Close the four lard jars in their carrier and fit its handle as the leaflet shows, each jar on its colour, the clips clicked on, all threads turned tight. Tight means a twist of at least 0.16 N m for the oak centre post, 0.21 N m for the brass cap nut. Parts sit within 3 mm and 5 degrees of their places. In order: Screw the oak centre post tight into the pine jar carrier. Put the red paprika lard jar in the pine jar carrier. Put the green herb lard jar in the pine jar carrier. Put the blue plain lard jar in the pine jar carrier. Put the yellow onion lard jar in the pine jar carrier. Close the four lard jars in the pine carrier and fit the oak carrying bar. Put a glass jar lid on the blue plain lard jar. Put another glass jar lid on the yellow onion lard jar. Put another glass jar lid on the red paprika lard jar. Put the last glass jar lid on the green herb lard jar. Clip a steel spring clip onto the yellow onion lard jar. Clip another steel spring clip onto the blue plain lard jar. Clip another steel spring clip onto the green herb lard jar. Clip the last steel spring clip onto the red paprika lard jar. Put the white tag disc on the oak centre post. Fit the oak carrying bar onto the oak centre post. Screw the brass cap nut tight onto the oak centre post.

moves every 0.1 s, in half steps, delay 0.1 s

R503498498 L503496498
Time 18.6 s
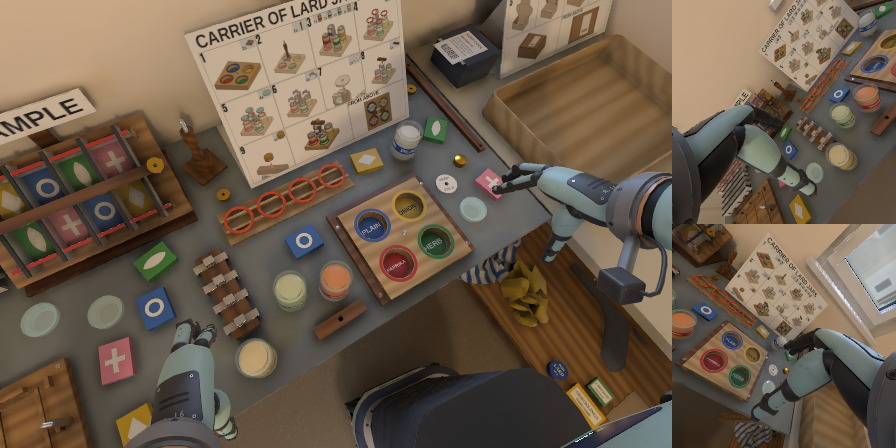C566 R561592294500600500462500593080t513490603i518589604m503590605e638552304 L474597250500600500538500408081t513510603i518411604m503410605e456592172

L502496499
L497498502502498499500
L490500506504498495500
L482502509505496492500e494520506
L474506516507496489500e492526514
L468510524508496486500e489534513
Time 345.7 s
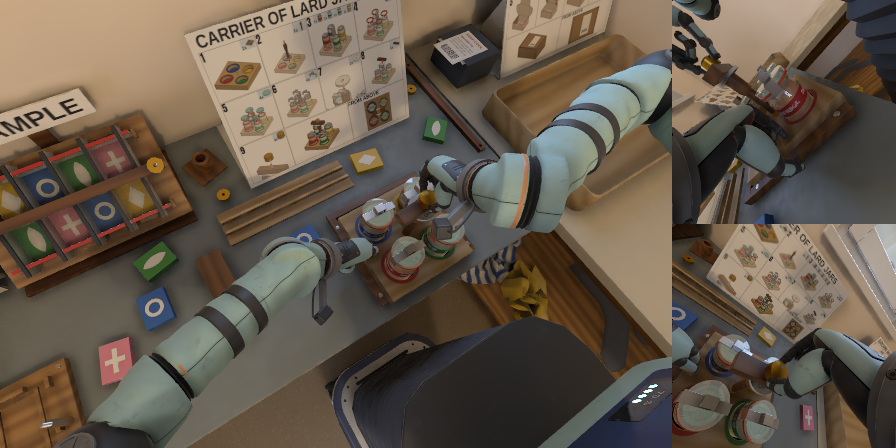C566 R542619317500600500473500596012t513523604i513557605m505538553e610578337 L518656301519598511417522449022t513485604i512436605m506464562e453591230

R502494499500470500500t500499500i500501500
R502496499500448500500t500499500i500501500
R503496501500428500500t499498500i500501500
R503498501498412501500t499498500i500502500
R502498499499404503500t499497500i500503500
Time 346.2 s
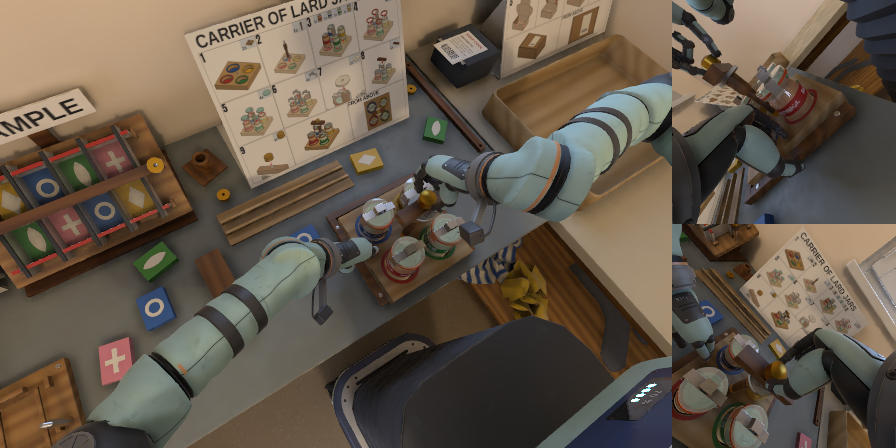C566 R542618317501600500439501579016t513520605i513559605m505538553e620587335 L518656301519598511417522448022t513485604i513436605m506464562e453591230

R502498499501402502500t500497500 L502508499
R502498499500402500500m500499504 Li500501501
R500498500498402501500t500498500m500500505 Li500501501
R500498500497402502500m500500505e504500500
R500498500498402501500m500500505
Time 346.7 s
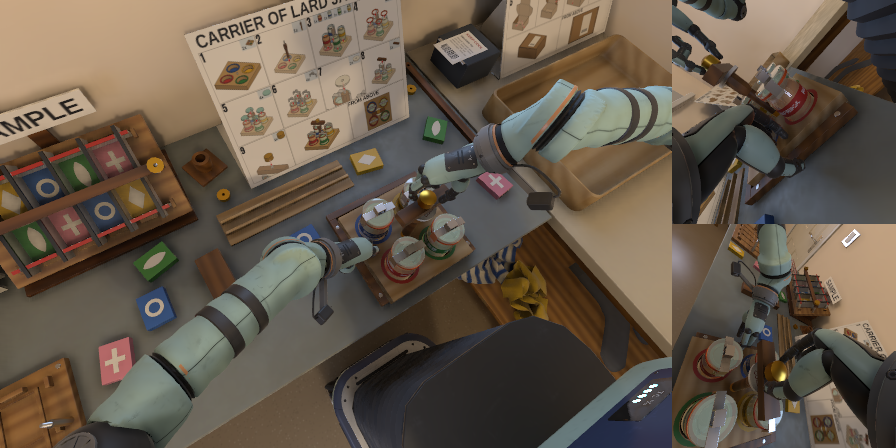C566 R542618316501600501400501497020t513517605i513562605m505537556e635588333 L518656301519598512417522448022t513485604i513437605m506464562e453591230

R500496500498402501500m500499504e461500505
R500496500497402499500m500499503
R499498498497404499500
R501498497499406498500
R501496497499418498500
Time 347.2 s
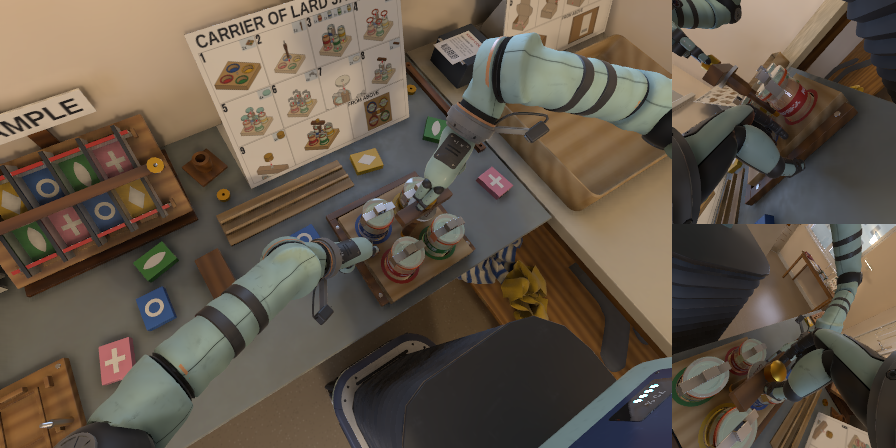C566 R542618317499600501443500418020t513516605i513562605m505536562e625587335 L518656301519598512417522448022t513485604i513437605m506464562e453591230

R499496498499436498500
R501498497502464499500
R502498499
hold
Li500501500
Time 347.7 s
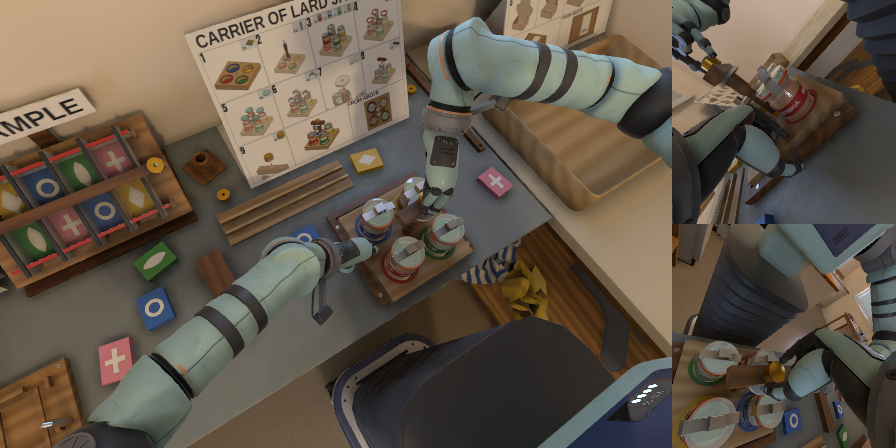C566 R542618317499600500487500401020t513516605i513562605m505536562e614584336 L518656301519598512417522449022t513485604i513436606m506464562e453591230

hold
hold
hold
R502500499
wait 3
R500498500498502501500t500505500i500495500
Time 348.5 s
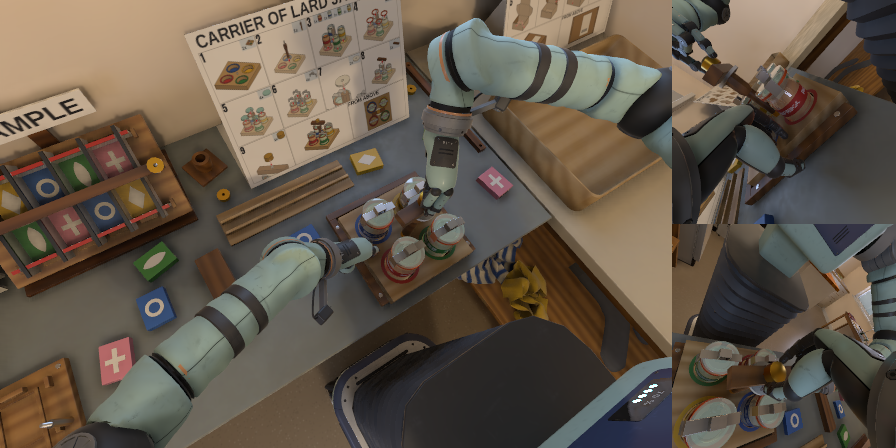C566 R542618316500600501487501401020t513516605i513562605m505536562e614584336 L518656301519598511417522449022t513485604i513436605m506464562e453591230

R501498502497504499500
R503498501499506498500t500505500i500494500
R502498499500506500500t500502500i500497500
R502498499501506502500t501505499i501494499m500500499
R503498501500510500500t501510497i501490497m500500497
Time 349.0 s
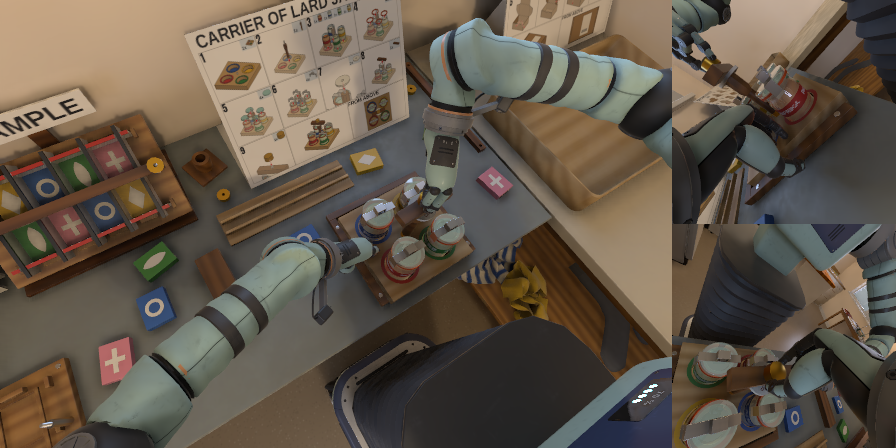C566 R542618316500600500482500402014t512520605i513558606m505536562e614584336 L518656301519598511417522449022t513485604i513436605m506464562e453591230

R503498501500528500500t501511497i501489497e521516496
R502498499500550500500t501512497i501488497m500500497
R503496501500574500500t502511498m500500497
R503496501500590500500
R502498499501594502500m500500497
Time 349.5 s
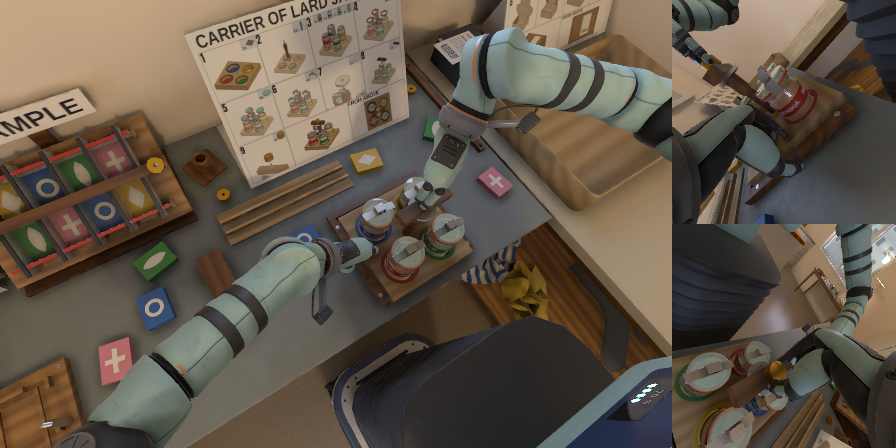C566 R542618317501600500440501420012t511521604i513557605m506536557e623587335 L518656301519598511417522449022t513485604i513436605m506464562e453591230

R502498499501596502500e555506490
R503498501499596503500
R502498499499596503500t503511497m500500498e525502494
R502498499500596500500 Li501501500
R502498499500596500500
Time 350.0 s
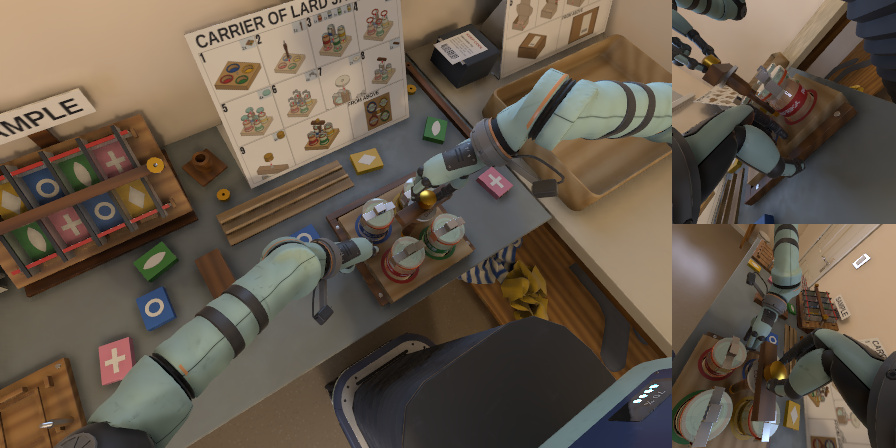C566 R542618317500600500400500499012t512522604i512557605m506537554e636588333 L518656301519598511417522448022t513485604i513436605m506464562e453591230

R501498497501598502500m500501499e459504506
R501498497501598502500
R501498497500596500500
R499496498502594499500
R499496498503580498500 Li500501501
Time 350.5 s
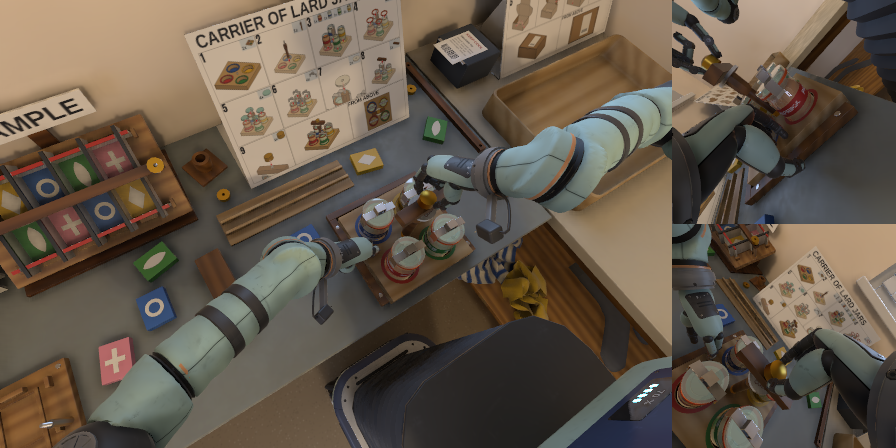C566 R542618317500600499439501580012t512522604i512557605m506537553e623587335 L518656301519598511417522448022t513485604i513437605m506464562e453591230

R499496498503560498500e430430512
R500496500502534499500
R501496502502512499500
Li500501500
R500496500 L502510499
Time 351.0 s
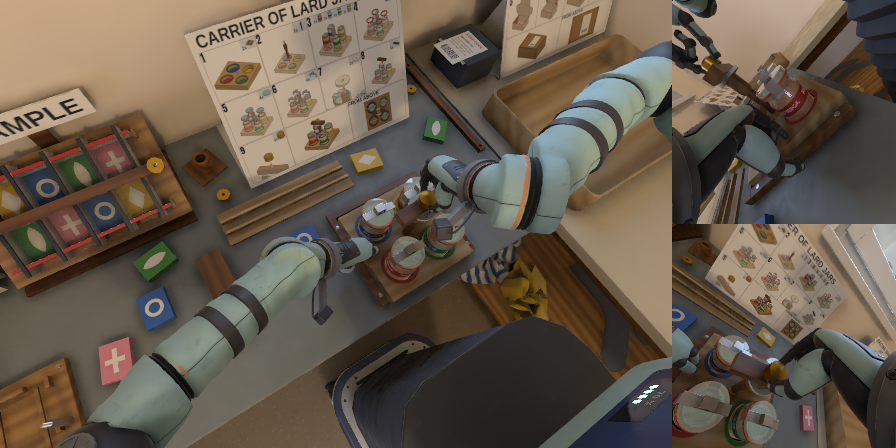C566 R542618317500600501473499596012t511522604i512556605m506537553e609575338 L518656301519598512417522448022t513485604i513436606m506464562e453591230

Rt502508499i501492498
R500496500500496500500t501503500i501497500
R500496500500488500500t500499500i500501500
R502496499500470500500i500501500 L502510499
R502498499500448500500t500499500i500502500
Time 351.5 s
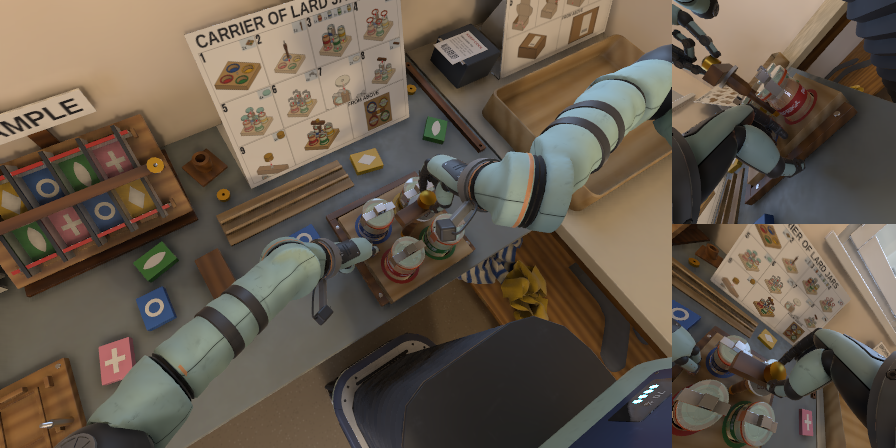C566 R542618317500600501466500594015t511520604i512558606m506537553e610576338 L518656301519598512417522449022t513485604i513436605m506464562e453591230

R502500499500424500500t500498500i500502500
R503500501498408501500t500496500i500504500
R503498501499402503500t500497500m500500502 Li500502500
R503498501499398503500t501498500m500500505
R501498502499398503500m500499506e549500491
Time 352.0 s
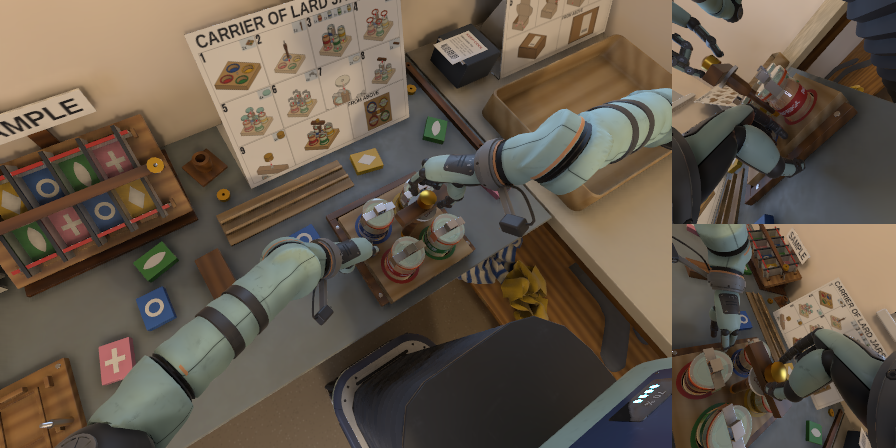C566 R542618316501600500409501541020t511517604i512562606m506537554e629587334 L518656301519598512417522449022t513485604i513437605m506464562e453591230

R500498500498400501500m500499506
R500498500498400501500m500500504e498498501
R498498501498400501500m500500503
R499498498498400501500
R499496498497400499500e440500509
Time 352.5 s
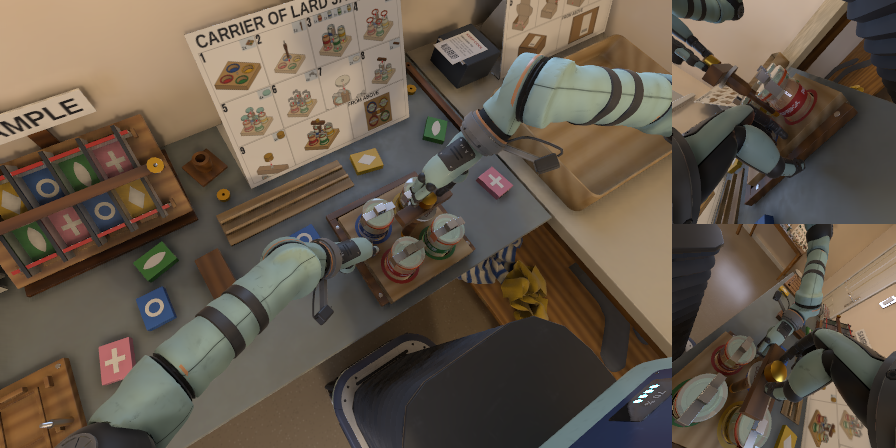C566 R542618317500600501414500448020t512516604i512563606m506536561e633587334 L518656301519598512417522449022t513485604i512437605m506464562e453591230

R499496498497398499500
R499496498499400498500
R499496498499416498500 Li501501501
R502498499500436500500
R502498499502464499500
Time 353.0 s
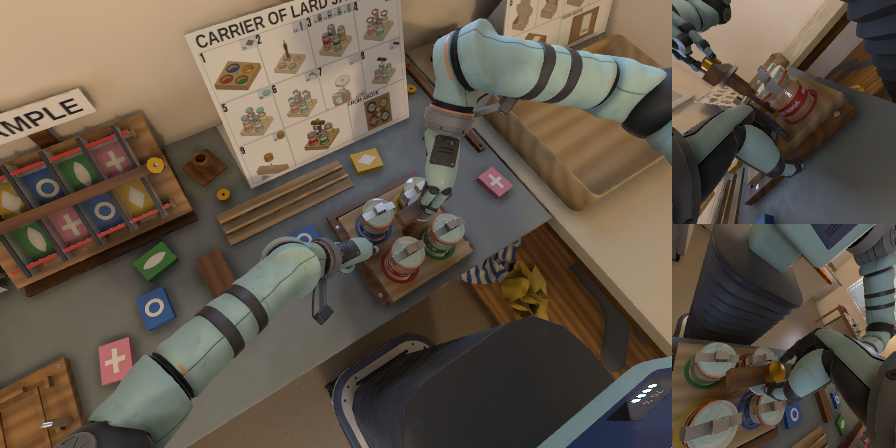C566 R542618317499600499485499401020t512516604i512563606m506536562e615584336 L518656301519597512417522449022t513485604i513436605m506464562e453591230

hold
hold
Li500501500
Rt500503500i500495499
R503498501500502500500t500505500i500493499
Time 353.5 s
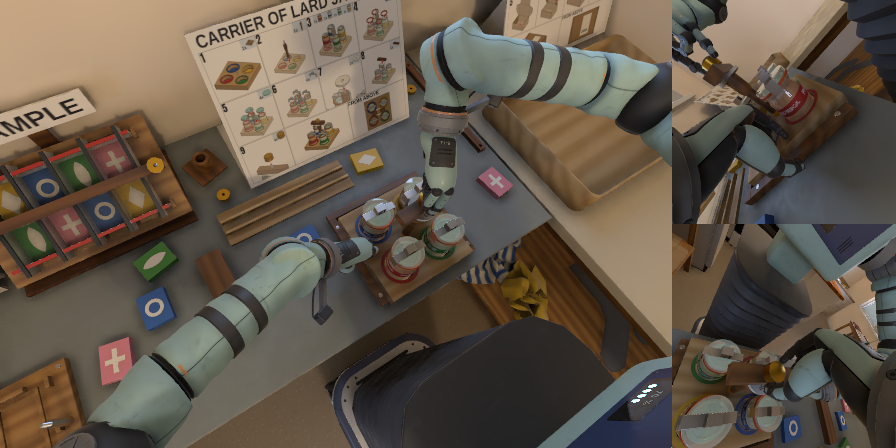C566 R542618316500600500495500400020t512516604i512563606m506536562e612582336 L518656301519597512417522448022t513485604i513436606m506464562e453591230

R504498500500504500500
R504498500500504500500t500504500
R504498502500506500500t501502500i501498500
R503498501500508500500t501506499i501494499m500500498
R503498501500510500500t502508498i502491498m500500497
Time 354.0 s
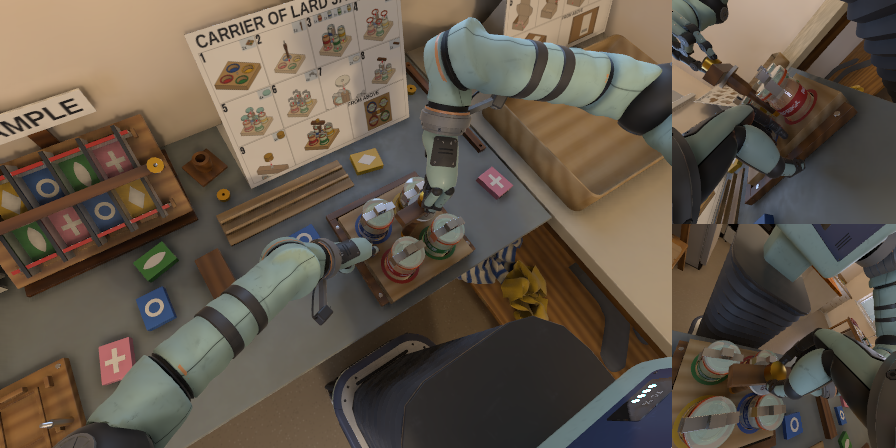C566 R542618317500600500491500400014t512520605i513558605m506536562e613582336 L518656301519597512417522449022t513485604i513436605m506464562e453591230

R503498501500530500500i501491498 Li500502500
R503498501500552500500t501509498i501489498m500500497
R503498501500574500500t502510498i501489497
R503498501500592500500m500500497e567518491
R503498501499600503500
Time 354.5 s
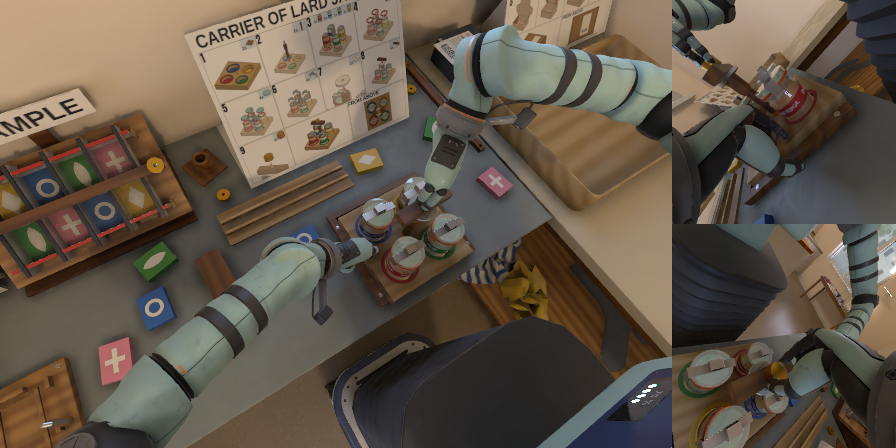C566 R542618317501600501446501416012t512522604i513557605m506536557e622585336 L518656301519597512417522449022t513485604i512436605m506464562e453591230

R503498501499600503500m500500497
R503496501498600501500e547498492
R502496499500600500500
R502498499501598502500m500501498
R502498499501598502500e487506501
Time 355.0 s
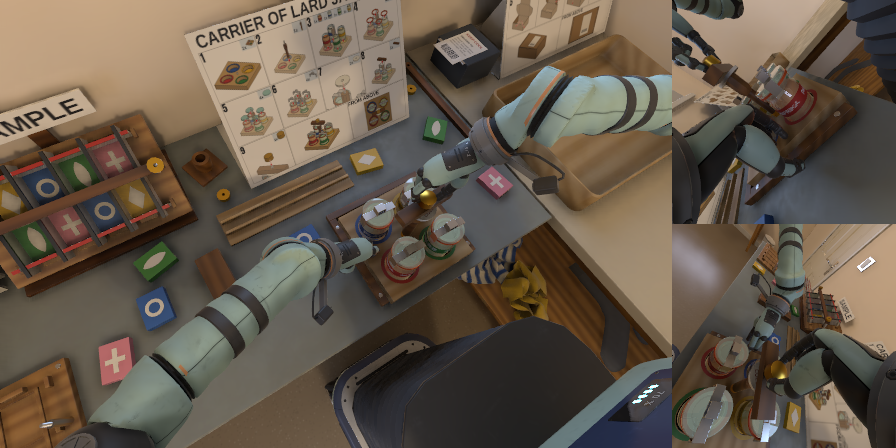C566 R542618317501600500400501495012t512522604i513557605m506537554e636585334 L518656301519598512417522449022t513485604i512436605m506464562e453591230

R502498499501600502500
R500498500501602502500
R500496500501600502500
R500496500502598499500
R500496500502584499500 Li501502501
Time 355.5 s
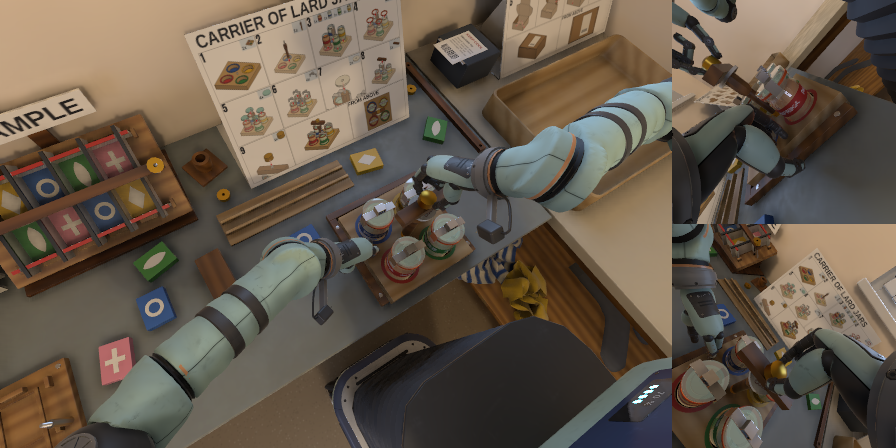C566 R542619317500600499438501579012t513522604i513557605m506538553e624585336 L518656301519598512417522449022t513485604i512436605m506464562e453591230

R500496500503564501500
R501496502502536499500
hold
R503496501502502499500t501508498i501491498 L502508499
Rt501505499i500495499
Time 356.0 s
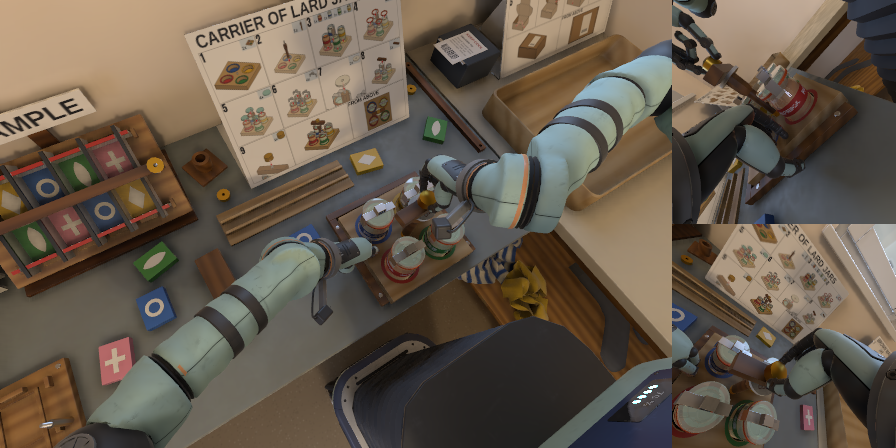C566 R542619317500600500473500596012t513522604i513556605m506538553e609575338 L518656301519597512417522449022t513485604i513436606m506464562e453591230

Rt501504499i500496499m500500502 Li501502499
Rt500503499i500497499 Li500502499
R502496499500496500500t500502500i500499500m500500501
R502496499500488500500t500501500i501500500m500500499 Li500503500
R502496499500470500500t500499500i500501500 L502508499
R502498499500448500500t500498500i500501500
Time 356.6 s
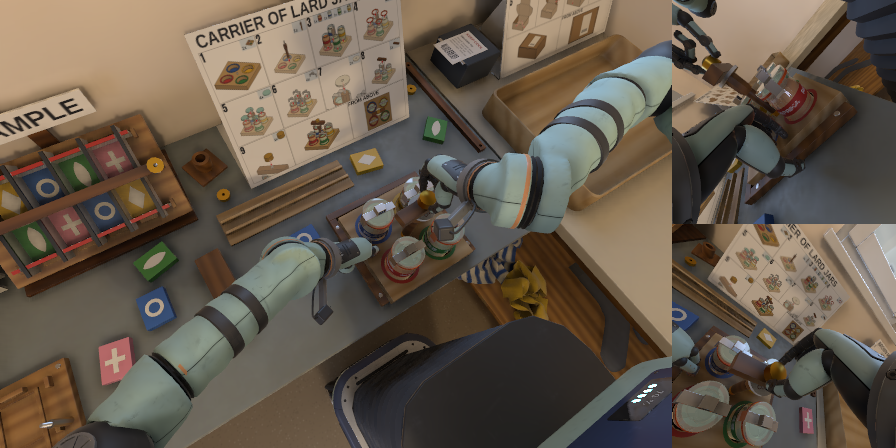C566 R542618317500600501469500595015t513520605i513558605m506537554e610575338 L518656301519598511417522448022t513485604i513436605m506464562e453591230

R504500500498428501500t500498500i500502500 Li500503500
R504500500498412501500t500497500i500503500
R503498501501402502500e582528485
R501498502501402502500
R500498500498402501500m500500502
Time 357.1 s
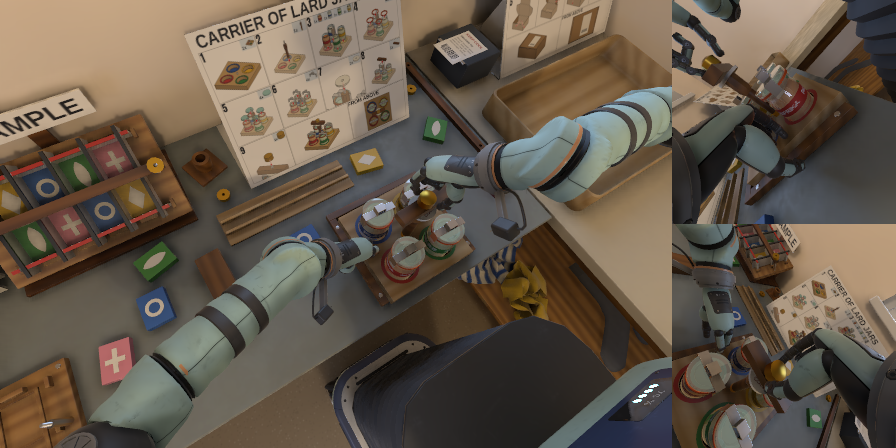C566 R543618317501600500414501552019t512517605i513561605m506537553e629587335 L518656301519598511417522448022t513485604i513436605m506464562e453591230

R500496500498402501500m500500505 Li501503501
R500496500498402501500i500501500e506500499
R500498500497404502500m500500505 L501510497
R500498500497404502500m500499504
R500498500498402501500m499499504
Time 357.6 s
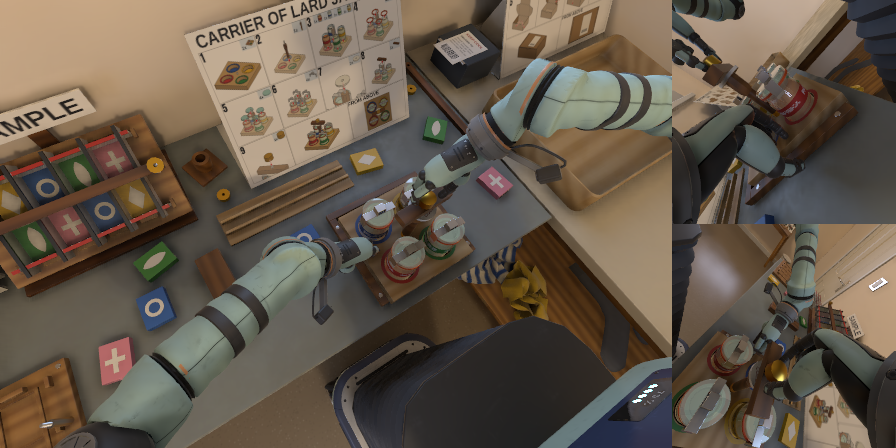C566 R543618317500600501408500462021t512516605i513562605m506537558e634586334 L518656301519598512417522448022t513485604i513437606m506464562e453591230

R499498498499402498500e433498509 L501510497
R499496498499406498500m500500501
R499496498500418500500 Li500502500
R501496497500436500500
R502498499501466497500
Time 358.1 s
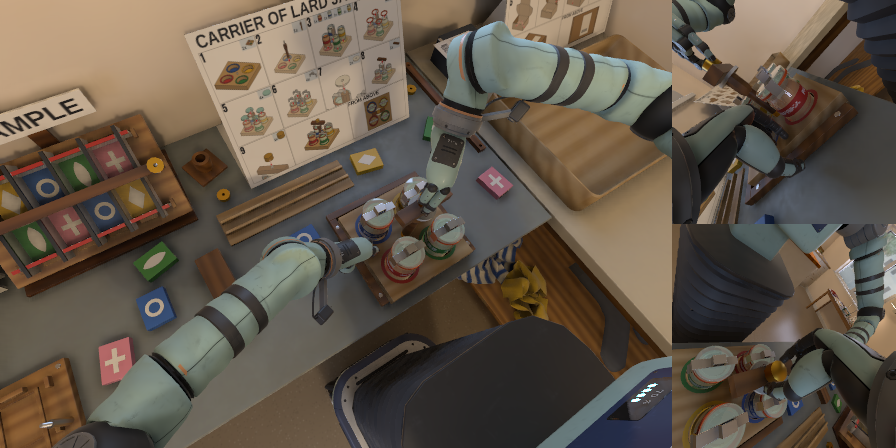C566 R542618317499600500471499404020t512516605i513563605m505536562e618584336 L518656301519597512417522448022t513485604i513437606m506464562e453591230

R502498499501490497500
hold
hold
R500498500500502500500t500503500i500497500 Li501502500
R500498500503504501500t500505500i500495500
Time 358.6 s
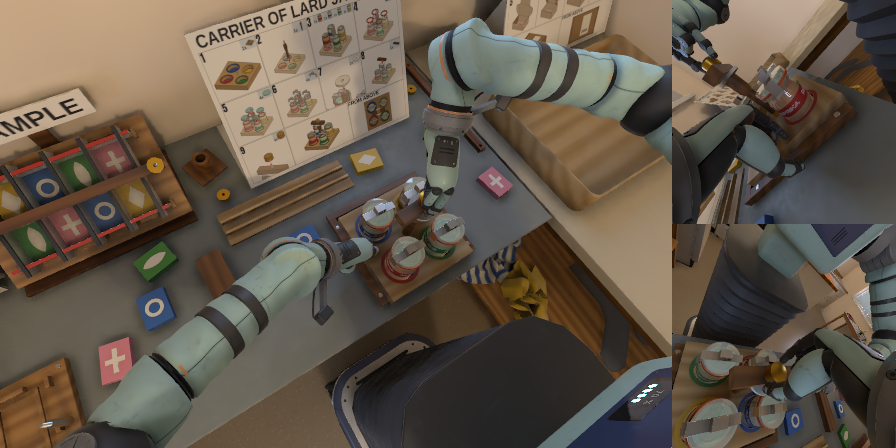C566 R542618317500600499486499401020t512516605i513563605m505536562e614583336 L518656301519598512417522448022t513485604i512437605m506464562e453591230

R502498499503506501500t500505500i500495500
R502498499500506500500t500502500i500497500
R501498502500506500500t500504499i500496499 L502508499
R501498502500512500500t501508498i501492498m500500498
R502498499500530500500t501510497i501489497m500500497 L502510499
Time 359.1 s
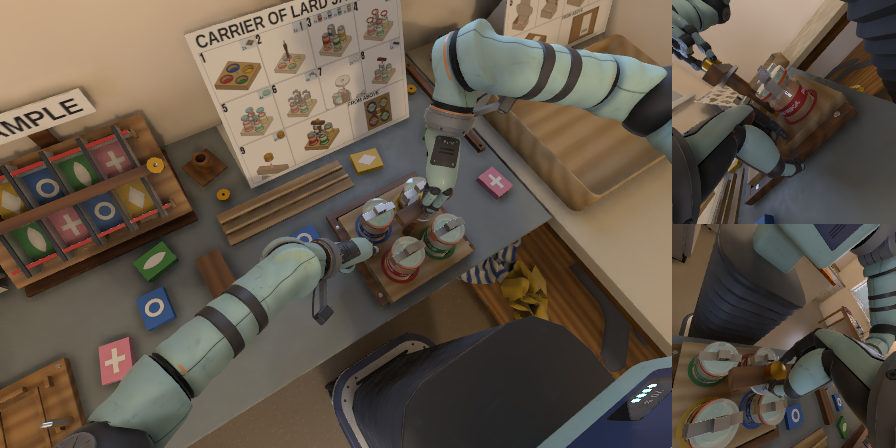C566 R542618317500600501480501402013t512521604i513558605m506536562e615583336 L518656301519598512417522448022t513485604i513436605m506464562e453591230

R502498499500550500500t501509498
R502498499500572500500t501510498m500500497 Li501502500
R502496499498588501500
R503496501499594503500m500500497e562510490
R500496500501596502500
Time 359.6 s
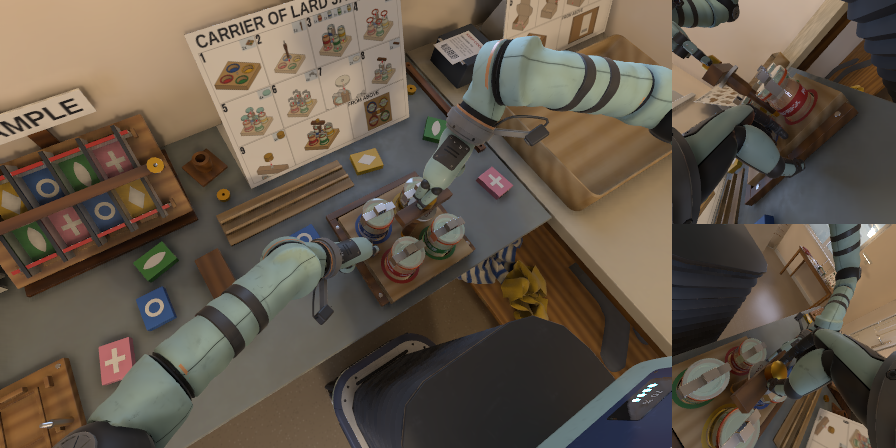C566 R542619317501600501426501433012t512522604i512557605m506536558e627585336 L518656301519598512417522448022t513485604i513437605m506464562e453591230

R500498500500596500500
R502498499498596501500i502490498m500500498e523500495
R501496497501596502500
R499496498501596502500
R499498498501596502500t502509498m500501498
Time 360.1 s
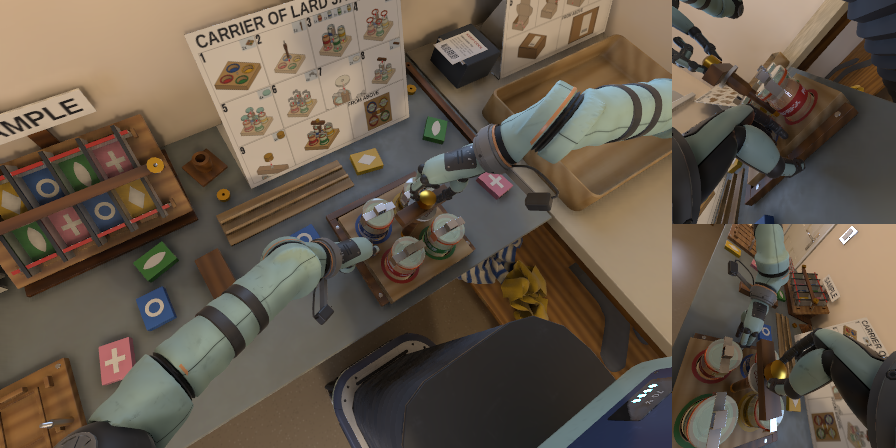C566 R542619317501600500402501518011t512522604i513557605m506536555e635585334 L518656301519598512417522448022t513485604i513437605m506464562e453591230

R499498498500596500500
R500496500500596500500
R499496498502594499500
R499496498503580498500
R500496500503560498500 Li500501501
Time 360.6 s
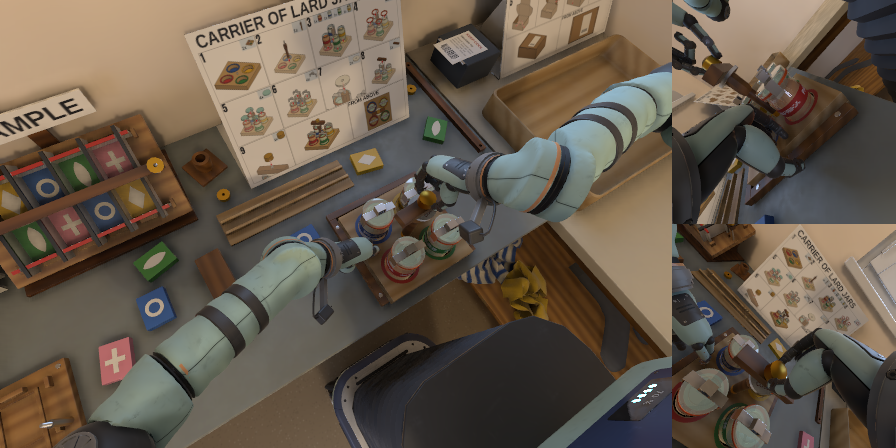C566 R542619317499600499453501588012t511522604i513557605m506537553e618581337 L518656302519598512417522448022t513485604i513437605m506464562e453591230

R500496500501534497500
R500496500501512497500t504510498e484490500
hold
L502510499
Rt502508498i500493498
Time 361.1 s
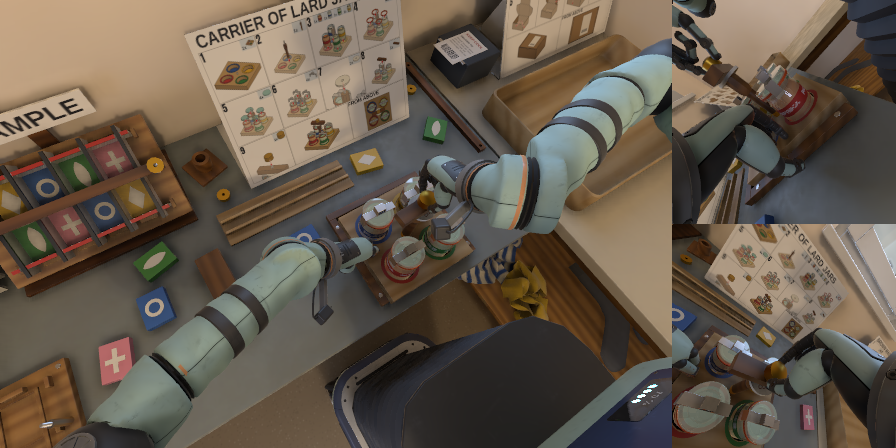C566 R542619317500600500474500596012t512522604i513556605m506537553e609574338 L518656301519597512417522448022t513485604i513437606m506464562e453591230

R500496500500496500500t500503499i500498499
R500496500500488500500t499500500i500501500
R502496499500468500500t500499500i501501500 L502508499i501501500
R502496499500446500500t500498500i501502500
R504498500498424501500t500498500i500502500 L502510499
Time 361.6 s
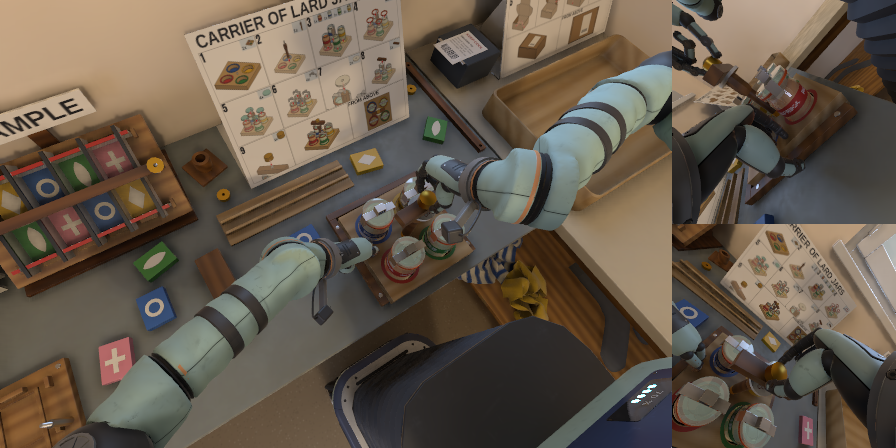C566 R542618317501600500456500590015t512520605i513558605m506537553e612578337 L518656301519598512417522448022t513485604i513436606m506464562e453591230

R504500500498406501500t500497500i500504500
R503500501500398500500t500497500i500503500m500500501 L502508499i500501500
R503498501501398502500m500499505
R500498500499398503500i499501500m500500505e549502491 Li500501500
R500498500498398501500t501499500m500500505
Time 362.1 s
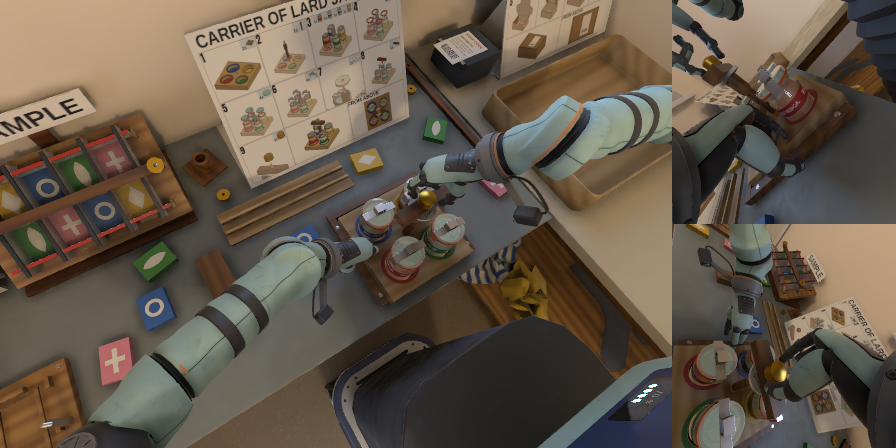C566 R542619317502600501402501521020t512516605i514562605m506537556e633586334 L518656301519598511417522448022t513485604i513436605m506464562e453591230

R501498502498398501500t501500500m500500505
R500498500497398502500e476504503
R499498498496398500500
R499498498497398499500m500500501
R501496497500398500500
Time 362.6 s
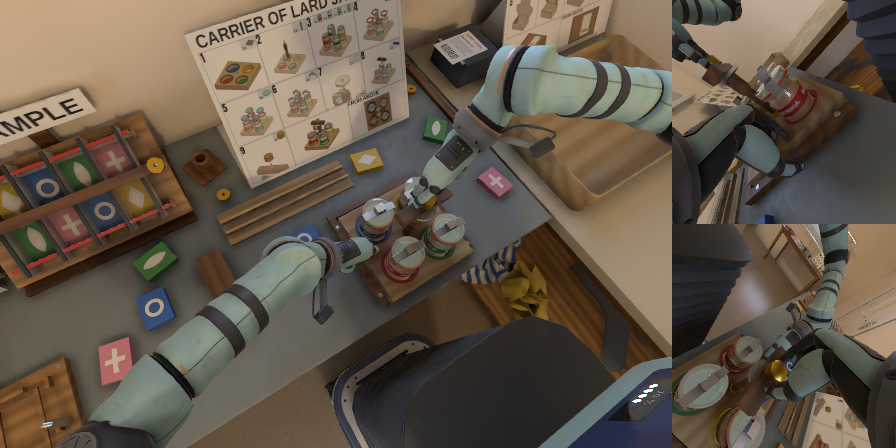C566 R542619317500600501428500431020t513516605i513562605m506537561e630586335 L518656301519598511417522448022t513485604i513436605m506464562e453591230

R501496497499402498500
R501498497499416498500
R502498499499434498500
R502496499501464497500
R500496500502488499500
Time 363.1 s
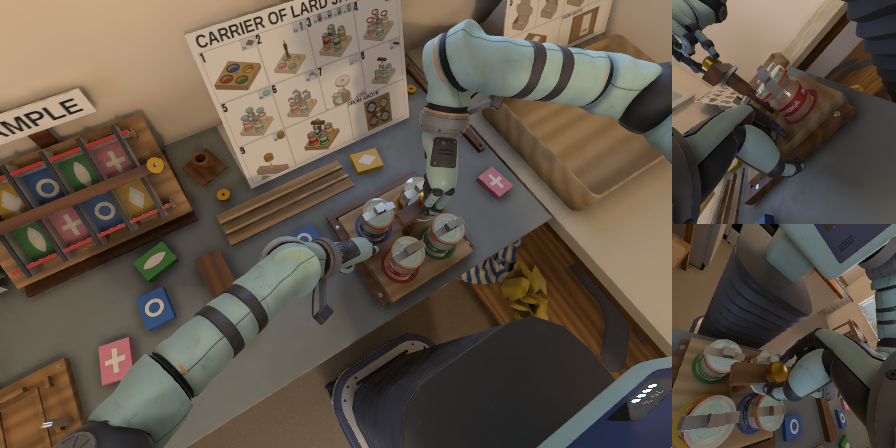C566 R542619317499600500496500400020t513516605i513562605m506537562e613582337 L518656301519598511417522449022t513485604i513436605m506464562e453591230

Li500502500
hold
R502498499t500503500i500498500
R502498499499504498500t500505500i500496500
Rt500505500i500496500
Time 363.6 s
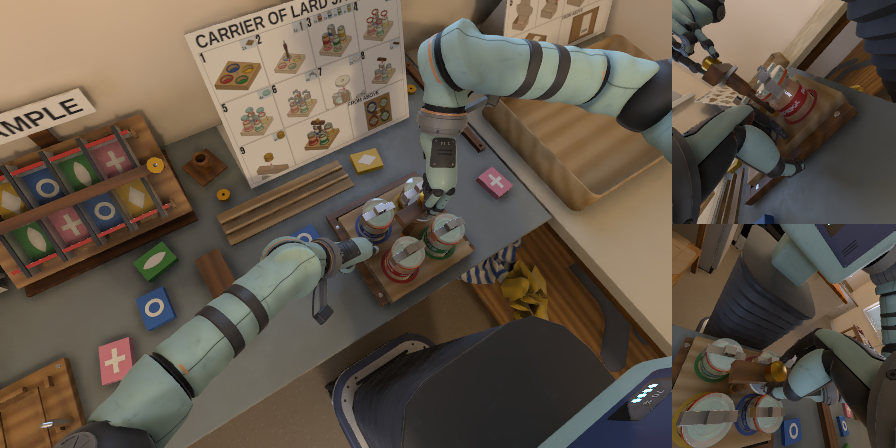C566 R542619317500600500499500400019t513518605i513561605m506537562e611581337 L518656301519598511417522449022t513485604i513436605m506464562e453591230

R502498499500504500500t500505500i500496500
R502498499500506500500t500501500i500499500
R502498499500508500500t501505499i501495499m500500499
R502498499500512500500t501509498i501491498m500500497
R502498499500530500500t501510497i501490497e524518497
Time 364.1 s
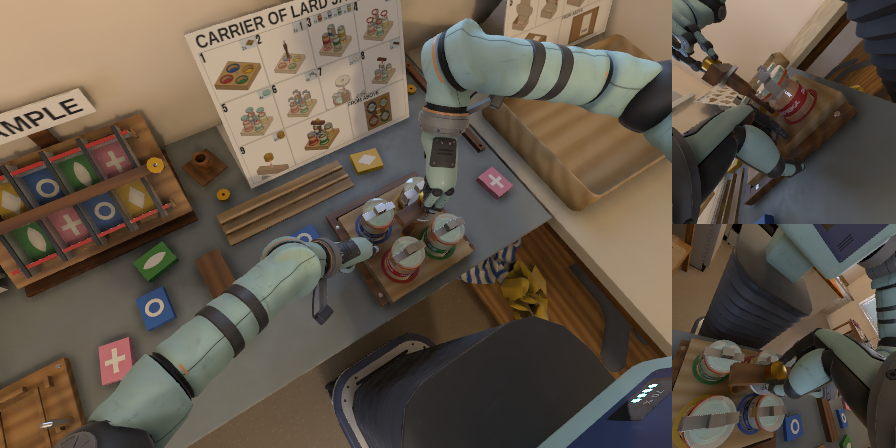C566 R542619317500600500492500400013t513521605i513558605m506537561e612581337 L518656301519598511417522449022t513485604i513436605m506464562e453591230

R502498499498552501500t501511497i501490497m500500497
R502498499500576500500i501490498m500500497 Li501502501
R502498499500592500500
R502498499501598502500m500500497 Li500502501
R503498501501602502500
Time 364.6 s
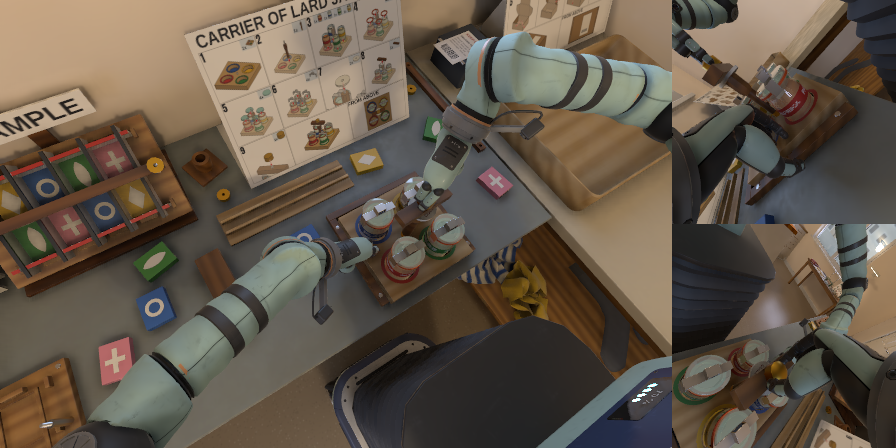C566 R542619317501600500433501426012t512522604i513557605m506537557e625585336 L518656301519598511417522448022t513485604i513437606m506464562e453591230

R500498500499602503500e550502490
R500498500499600503500t502510498m500500498
R502498499500600500500
R502500499500600500500e485506502
R500498500501600502500m500501499
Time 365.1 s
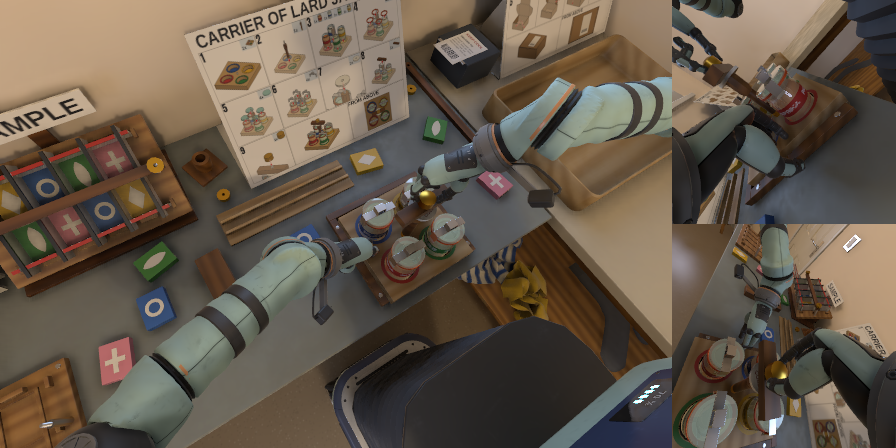C566 R542619316501600500401501513012t513522604i513558605m506537554e636584334 L518656301519598512417522448022t513485604i513437606m506464562e453591230

R500498500502600499500 Li501501500
R500498500502602499500
R500498500502600499500 Li501501499
R500498500502584499500 L501508497
R500496500503562498500
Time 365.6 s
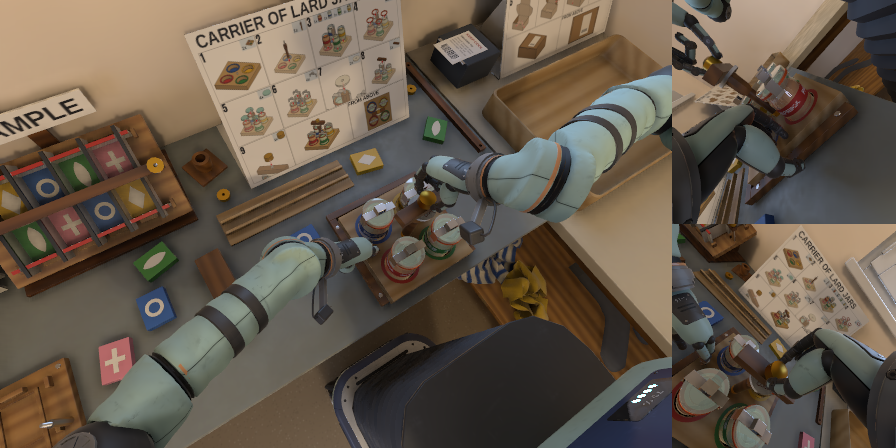C566 R542619316499600499453501588012t513522604i513558605m506538553e618582337 L518656301519598511417522448022t513485604i513436605m506464562e453591230

R501496502503536498500
Li500503500
hold
L502508499
L502508499
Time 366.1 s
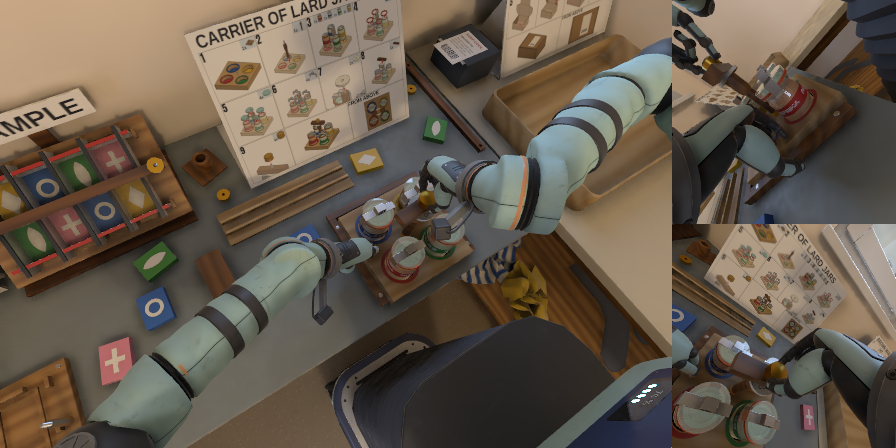C566 R542619317500600500474500597013t513522604i513557605m506538553e609574338 L518656301519598511417522448022t513485604i513436605m506464562e453591230

R502498499t501508498i501493498
R502498499500496500500t500503499i500498499 Li501504501
R502498499500488500500t500499500i500501500e512522497
R502498499500470500500t500499500i500501500
R502498499500448500500t500498500i500501500 L502510499
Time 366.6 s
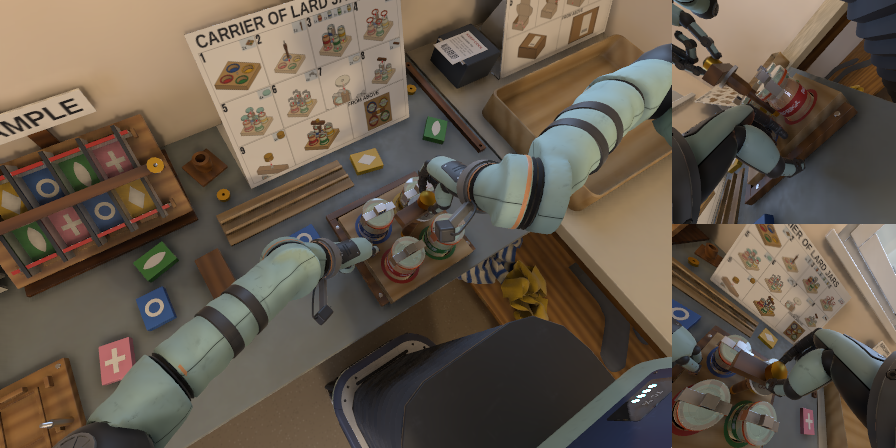C566 R542619316500600500466500594015t513521604i513559605m506538553e610576338 L518656301519598512417522448022t513485604i513436605m506464562e453591230

R503498501500426500500t500497500i500502500 Li500504500
R503498501500410500500t500496500i500504500
R503498501498402501500i500503500m500500501 L502508499
R503498501499402503500m500499505
R500498500499402503500m500500505
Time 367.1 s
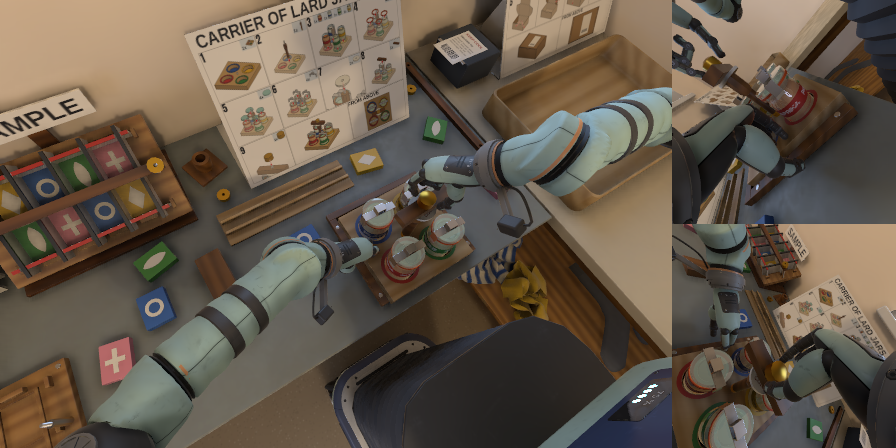C566 R542619316501600500410501543020t513517604i513562605m506538553e629587335 L519656301519598512417522448022t513485604i512437605m506464562e453591230

R500498500498402501500m500500505e527498495 L499510498
R500498500498402501500m499500505 Li501502500
R500498500498402501500
R500496500498402501500e462502507
R499496498497402499500m500500501
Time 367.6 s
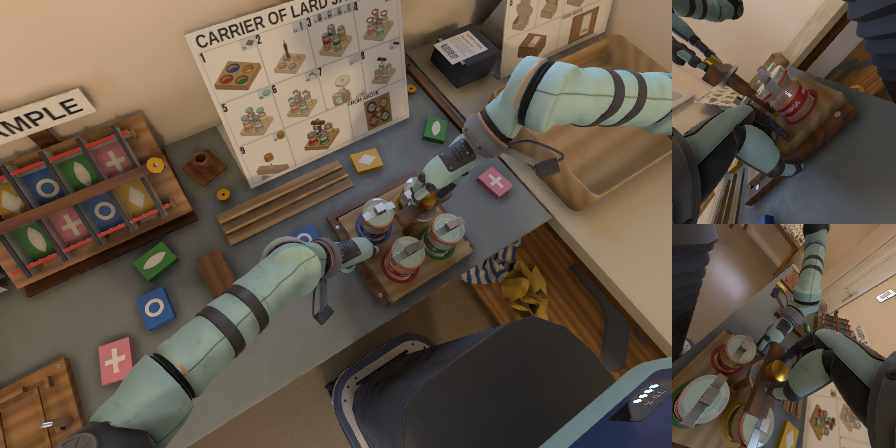C566 R543619317500600501412501453021t513516604i513563605m505537561e634586334 L518656301519598512417522448022t513485604i513437605m506464562e453591230

R499498498497402499500m500500501
R499498498497402499500
R501496497499402498500
R501496497500404500500
R499496498500418500500
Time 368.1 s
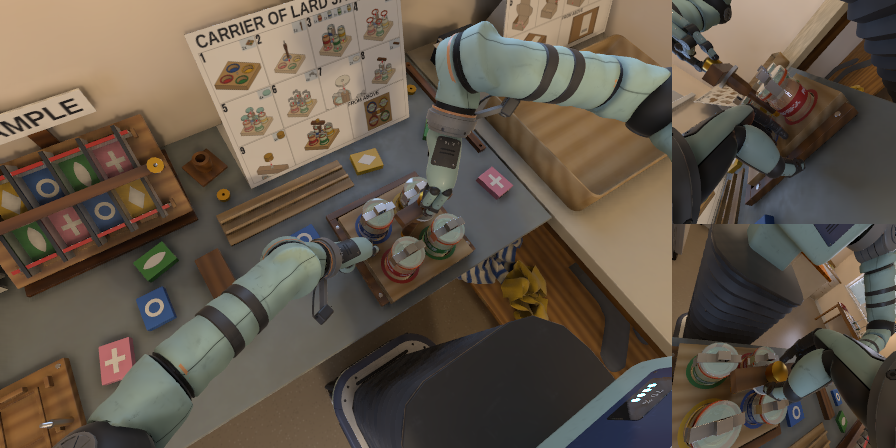C566 R543619317499600500486500401021t513516604i513563605m505537562e617583336 L518656301519598512417522448022t513485604i513437605m506464562e453591230

R499496498501436497500
R502496499501464497500
hold
R502498499
hold
